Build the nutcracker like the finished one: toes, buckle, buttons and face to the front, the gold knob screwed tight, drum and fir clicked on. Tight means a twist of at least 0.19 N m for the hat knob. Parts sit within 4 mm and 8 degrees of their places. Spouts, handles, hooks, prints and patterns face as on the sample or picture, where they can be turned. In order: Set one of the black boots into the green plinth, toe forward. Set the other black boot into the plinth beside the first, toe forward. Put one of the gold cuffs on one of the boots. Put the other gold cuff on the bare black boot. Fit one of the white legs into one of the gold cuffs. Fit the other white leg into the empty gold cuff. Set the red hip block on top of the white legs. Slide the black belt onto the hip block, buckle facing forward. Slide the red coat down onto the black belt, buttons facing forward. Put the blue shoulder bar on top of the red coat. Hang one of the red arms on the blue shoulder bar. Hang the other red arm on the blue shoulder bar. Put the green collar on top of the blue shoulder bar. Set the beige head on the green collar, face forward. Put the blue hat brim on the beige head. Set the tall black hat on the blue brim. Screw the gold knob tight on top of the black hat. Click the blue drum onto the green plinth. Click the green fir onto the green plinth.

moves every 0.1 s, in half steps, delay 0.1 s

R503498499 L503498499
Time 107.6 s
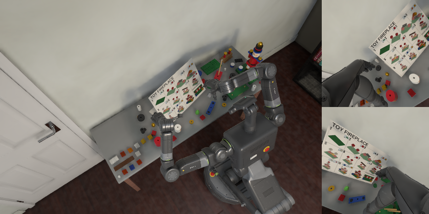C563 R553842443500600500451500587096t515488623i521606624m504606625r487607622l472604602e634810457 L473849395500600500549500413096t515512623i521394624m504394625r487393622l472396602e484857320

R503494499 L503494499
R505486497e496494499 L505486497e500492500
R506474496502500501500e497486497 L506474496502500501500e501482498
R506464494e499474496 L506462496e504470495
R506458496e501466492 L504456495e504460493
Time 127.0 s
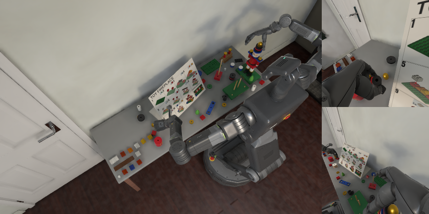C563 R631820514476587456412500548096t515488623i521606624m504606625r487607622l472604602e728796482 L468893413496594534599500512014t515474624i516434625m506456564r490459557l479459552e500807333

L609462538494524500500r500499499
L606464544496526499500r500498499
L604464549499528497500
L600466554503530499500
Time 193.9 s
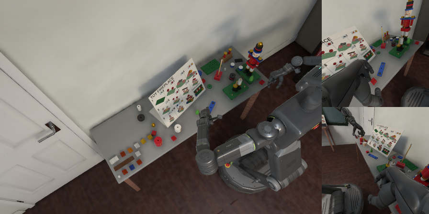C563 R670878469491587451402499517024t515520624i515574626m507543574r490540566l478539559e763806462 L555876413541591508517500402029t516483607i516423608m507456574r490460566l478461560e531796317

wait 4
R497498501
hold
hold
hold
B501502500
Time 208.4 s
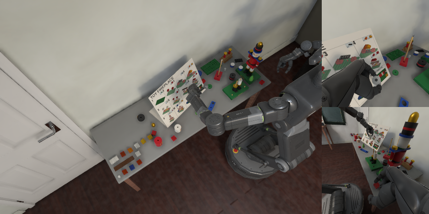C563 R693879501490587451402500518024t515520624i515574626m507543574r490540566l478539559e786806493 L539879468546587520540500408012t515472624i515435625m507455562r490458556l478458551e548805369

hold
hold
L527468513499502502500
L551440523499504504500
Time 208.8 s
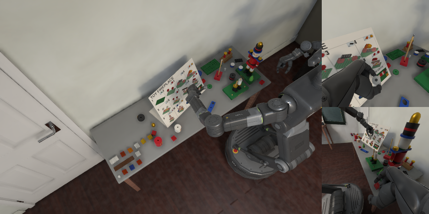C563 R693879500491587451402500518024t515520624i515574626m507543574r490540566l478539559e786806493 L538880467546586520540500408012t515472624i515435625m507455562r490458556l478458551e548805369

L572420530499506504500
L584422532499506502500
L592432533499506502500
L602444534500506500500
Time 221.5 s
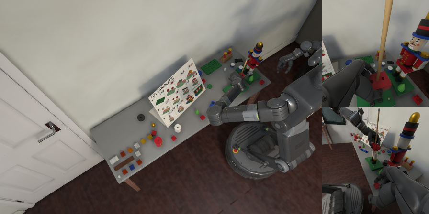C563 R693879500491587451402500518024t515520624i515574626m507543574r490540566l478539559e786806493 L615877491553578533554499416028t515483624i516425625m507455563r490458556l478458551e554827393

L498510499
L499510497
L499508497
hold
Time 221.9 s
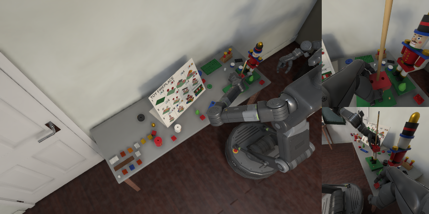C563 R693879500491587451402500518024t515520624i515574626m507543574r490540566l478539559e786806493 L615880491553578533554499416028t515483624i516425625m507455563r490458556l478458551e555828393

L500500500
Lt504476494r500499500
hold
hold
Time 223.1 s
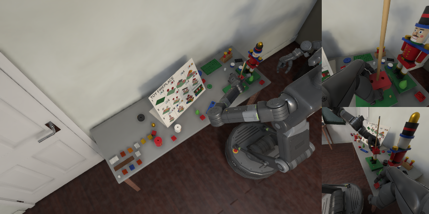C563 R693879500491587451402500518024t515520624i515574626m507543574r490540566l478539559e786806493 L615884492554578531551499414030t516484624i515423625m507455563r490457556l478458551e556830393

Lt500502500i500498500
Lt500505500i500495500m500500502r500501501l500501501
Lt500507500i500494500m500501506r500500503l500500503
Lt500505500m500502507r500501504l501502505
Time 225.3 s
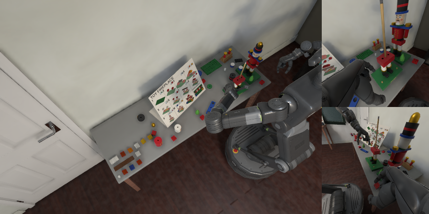C563 R693879500491587451402500518024t515520624i515574626m507543574r490540566l478539559e786806493 L602882464541591509522500402051t515498624i515409626m507457574r490460566l478461560e548809375

L499500502
hold
hold
hold
B499504498
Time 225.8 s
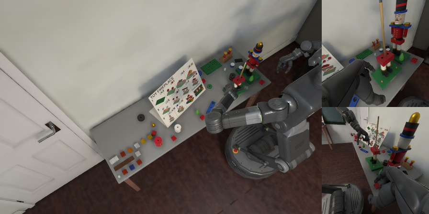C563 R693879500491587451402500518024t515520624i515574626m507543574r490540566l478539559e786806493 L602882464542590509521500402051t515498624i515409626m507457574r490460566l478461560e548809375

B497509493
B496516487
B494523482
B493530478
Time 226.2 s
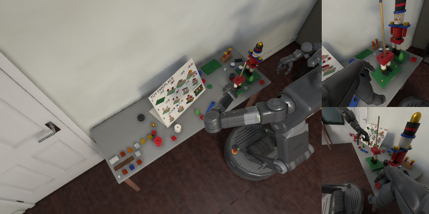C563 R693879497489586451402500521024t515520624i515574626m507543574r490540566l478539559e785806488 L601882463542591508519500402051t515498624i515409626m507457574r490460566l478461560e545809374

B491536473
B490542468
B488547464
B487551460
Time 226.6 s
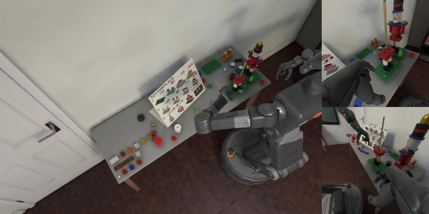C563 R688879484485587452404500529024t515520624i515574626m507543574r490540566l478539559e780806470 L594882458542591504511500401051t515498624i515409626m507457574r490460566l478461560e533808374

B487556456
B486561453
B485564451
B484568448
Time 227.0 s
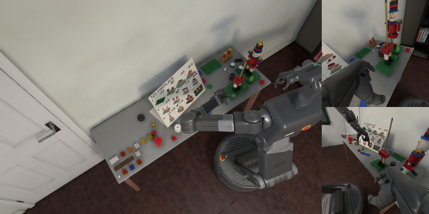C563 R680879465479587454409500541024t515520624i515574626m507543574r490540566l478539559e770806440 L584882451542591499498500400051t515498624i515409626m507457574r490460566l478461560e513809376

B485571446
B484572445
B484574443
B484573444
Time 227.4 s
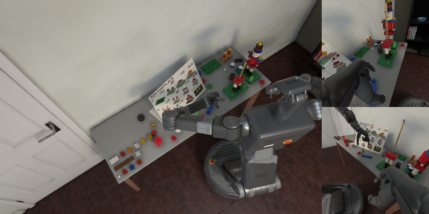C563 R666879443473587458416500554024t515520624i515574626m507543574r490540566l478539559e752806405 L569882444542591493483500402051t515498624i515409626m507457574r490460566l478461560e488809381

B484573444
B484572445
B484572444
B485568447
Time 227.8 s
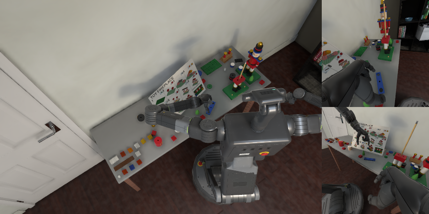C563 R649879423466587463426500567024t515520624i515574626m507543574r490540566l478539559e728806372 L553882440540590486467500406051t515498624i515409626m507457574r490460566l478461560e463809391

B485566449
B485562453
B486560454
B487555458
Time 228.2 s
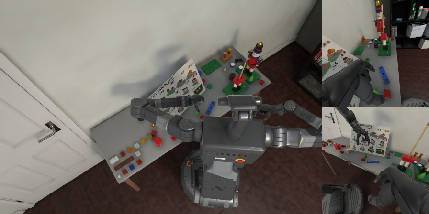C563 R631879408461587468436500577024t515520624i515574626m507543574r490540566l478539559e701806346 L539882438538590480454500411051t515498624i515409626m507457574r490460566l478461560e442809403

B488550461
B489544466
B491538470
B492532476
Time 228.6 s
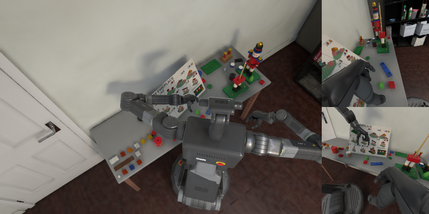C563 R616878398458587473445500583024t515520624i515574626m507543574r490540566l478539559e678806328 L528882439536590476444500417051t515498624i515409626m507457574r490460566l478461560e427809414

B493526480
B495519485
B497513490
hold
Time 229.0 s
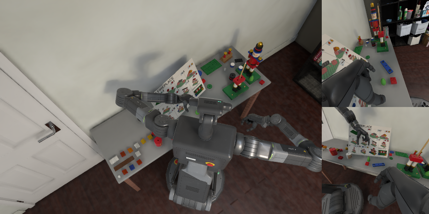C563 R609878394457587475449500586024t515520624i515574626m507543574r490540566l478539559e665806320 L522882439534590474440500420051t515498624i515409626m507457574r490460566l478461560e420809421

hold
hold
hold
hold
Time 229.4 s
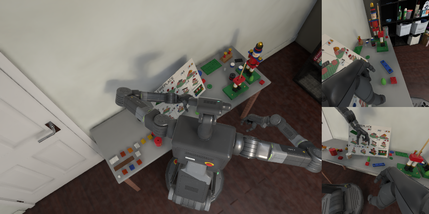C563 R609879394457587475450500586024t515520624i515574626m507543574r490540566l478539559e663806319 L522882439534590474440500420051t515498624i515409626m507457574r490460566l478461560e419809422

hold
hold
Le498512493
Le494522485
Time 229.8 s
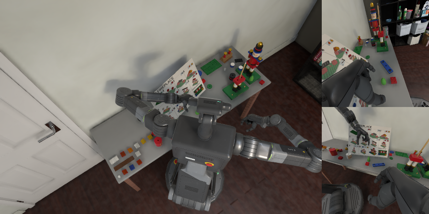C563 R608879394457587475450500586024t515520624i515574626m507543574r490540566l478539559e663806319 L522882439534590474440500420051t515498624i515409626m507457574r490460566l478461560e419809422

Le492530480
Le492532479
Le490532478
Le493534477
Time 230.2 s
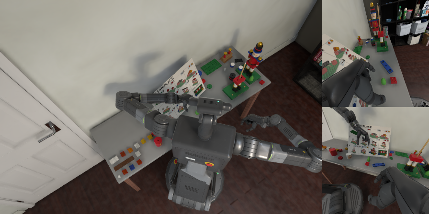C563 R609879394457587475450500586024t515520624i515574626m507543574r490540566l478539559e663806319 L522882439534590474440500420051t515498624i515409626m507457574r490460566l478461560e417814419

Le495534477
Le496536475
Le498538474
Le499538472
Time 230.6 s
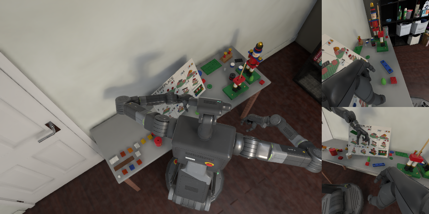C563 R609879394457587475450500586024t515520624i515574626m507543574r490540566l478539559e663806319 L522882439534590474440500420051t515498624i515409626m507457574r490460566l478461560e416820414

Le501538473
hold
Le501516490
hold
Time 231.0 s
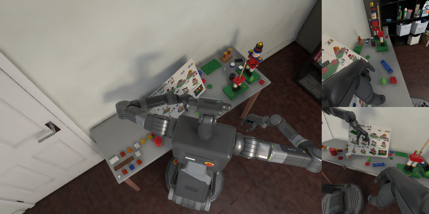C563 R609879394457587475450500586024t515520624i515574626m507543574r490540566l478539559e663806319 L522882439534590474440500420051t515498624i515409626m507457574r490460566l478461560e416827409

hold
hold
L504484493500516500500
L509466484500532500500
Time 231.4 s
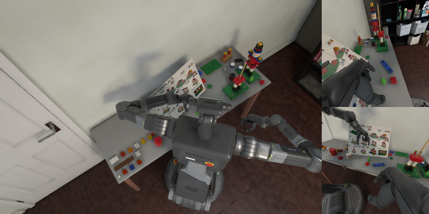C563 R609879394457587475450500586024t515520624i515574626m507543574r490540566l478539559e663806319 L522882439534590474439500420051t515498624i515409626m507457574r490460566l478461560e416828409

L506450481498542499500
L495448477498542499500
L478442476498542499500
L463436473497542497500
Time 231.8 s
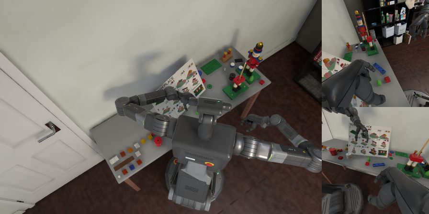C563 R609879394457587475450500586024t515520624i515574626m507543574r490540566l478539559e663806319 L522873435526590466420500440051t515498624i515409626m507457574r490460566l478461560e416822413

L446430473497542497500
L429428472496544499500
L416434474496544499500
L410444474496544499500
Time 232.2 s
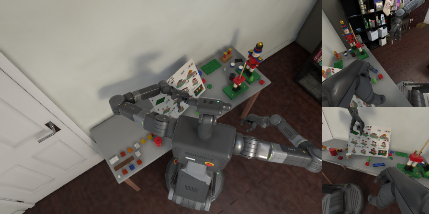C563 R609879394457587475450500586024t515520624i515574626m507543574r490540566l478539559e663806319 L511860429516590458407500464051t515498624i515409626m507457574r490460566l478461560e411812411

L406456477496544499500
L408468480496544501500
L409482482497542501500
L410492485497542501500
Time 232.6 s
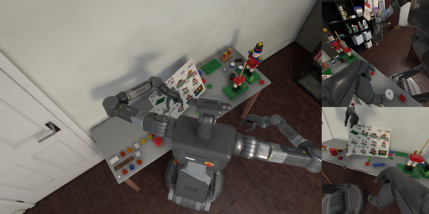C563 R608879394457587475450500586024t515520624i515574626m507543574r490540566l478539559e663806319 L493852424504589454400500493051t515498624i515409626m507457574r490460566l478461560e405803404

L412500486500544500500
L412508486500544500500
L411516487499542502500
L411520489499542502500
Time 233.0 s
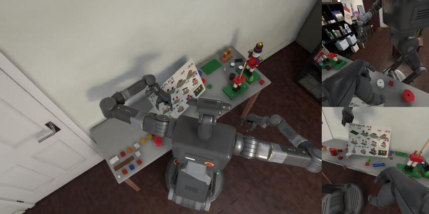C563 R608879394457587475450500586024t515520624i515574626m507543574r490540566l478539559e663806319 L475852421491589456402501521051t515498624i515409626m507457574r490460566l478461560e402798399

L410524491502544501500
L410528493502544501500
L407534494502544501500
L407538494500542500500
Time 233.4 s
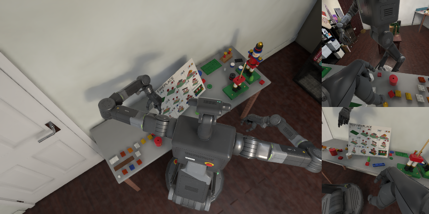C563 R608879394457587475450500586024t515520624i515574626m507543574r490540566l478539559e663806319 L457857419479590461412500548051t515498624i515409626m507457574r490460566l478461560e401796397

L406544498500542500500
L405548500502542501500
L408554505502544501500
L412564511502544501500
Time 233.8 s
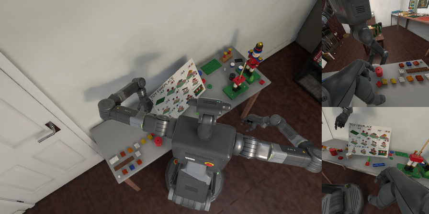C563 R608879394457587475450500586024t515520624i515574626m507543574r490540566l478539559e663806319 L438866419469590469429500571051t515498624i515409626m507457574r490460566l478461560e400795396

L432578526500542500500
L455592542500538500500
L488600555500532500500
L513600561502526501500e547586556
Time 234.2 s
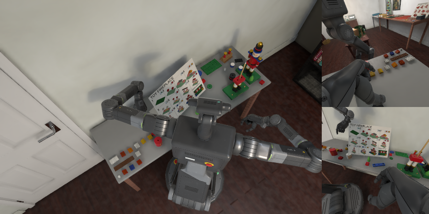C563 R608878394457587475450500586024t515520624i515574626m507543574r490540566l478539559e663806319 L425882425463590478450501587051t515498624i515409626m507457574r490460566l478461560e402802399

L534594564503520499500
L542582563504514499500
L544568552503510499500
L539552542503508499500
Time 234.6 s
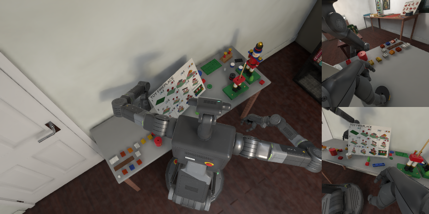C563 R608879394457587475450500586024t515520624i515574626m507543574r490540566l478539559e663806319 L430900436461590483461501592051t515498624i515409626m507457574r490460566l478461560e412818410

L523528525
L509510509
hold
hold
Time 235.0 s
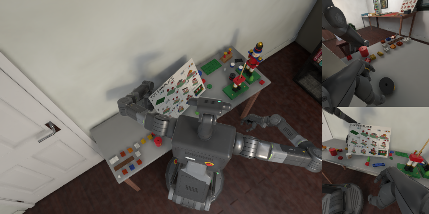C563 R609879394457587475450500586024t515520624i515574626m507543574r490540566l478539559e663806319 L434905441461591484464500593051t515498624i515409626m507457574r490460566l478461560e419825414

hold
hold
L502500501
L504500501
hold
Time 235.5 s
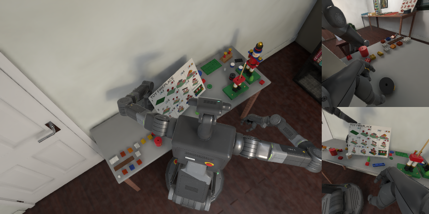C563 R608879394457587475450500586024t515520624i515574626m507543574r490540566l478539559e663806319 L434905441461591485464500593051t515498624i515409626m507457574r490460566l478461560e419825414

hold
hold
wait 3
L483530494
L468560489
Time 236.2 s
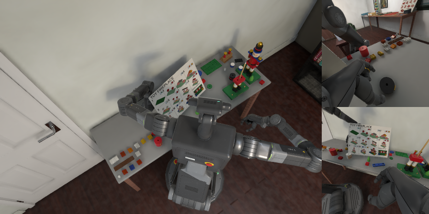C563 R608879394457587475450500586024t515520624i515574626m507543574r490540566l478539559e663806319 L435905441461591485464500593051t515498624i515409626m507457574r490460566l478461560e419825414

L464568488
L473552491t500497500i500502500
L485534495t500494500i500504500
L491522497i500504500
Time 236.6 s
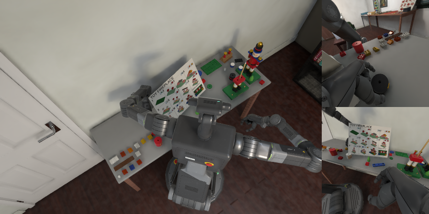C563 R608879394457587475450500586024t515520624i515574626m507543574r490540566l478539559e663806319 L428917439461591484464500593049t515497624i515410626m507457574r490460566l478461560e422830414

L496512499t500495500i499504500
L496506499t500495500i499504500
Lt500495500i500504500
Li500504500
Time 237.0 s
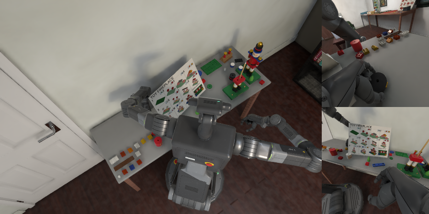C563 R609879394457587475450500586024t515520624i515574626m507543574r490540566l478539559e663806319 L428920439461591485464500593041t515492624i514415626m507457574r490460566l478461560e423831414

Lt500496500i501504500
Lt500496500i500505500
Li500505500
Lt499500500i500501500
Lt500495500i501505500r500500499l501500499
L500486500t500490499i501510499m500500497r500500497l501500497
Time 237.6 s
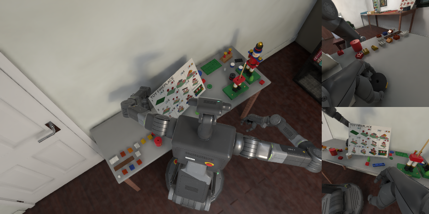C563 R608879394457587475450500586024t515520624i515574626m507543574r490540566l478539559e663806319 L427920439461591485464500593037t515489624i515419626m507457574r490460566l478461560e423831414

L499462497t500486499i501513499
L497430491500498500500m500500497r500500497
L494406481500496500500t501485498i501514498m500500497r500500497l501500497
L491390470500494500500t501486499m500500497
